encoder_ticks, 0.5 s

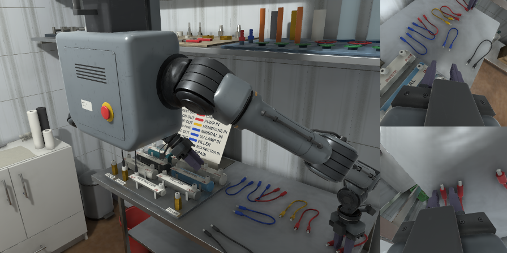R joints 44 46 -67 48 -60 -13 -78, 469 -486 857, 0 0 -100, 35 94 0, 27. L joints 13 49 -46 119 -39 -23 45, 380 72 1027, 31 -65 -69, -90 -43 0, 36. Torso joints 623. Base. Camera -458 -658 1615, 69 63 -35, 67 -74 -3
2544,2575,1285,2595,1369,1897,1165,27,2192,2600,1522,3400,1605,1782,2556,36,623,0,0,2048

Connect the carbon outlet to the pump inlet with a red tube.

2544,2569,1283,2586,1374,1899,1161,0,2192,2600,1522,3399,1605,1783,2555,36,622,0,0,2048
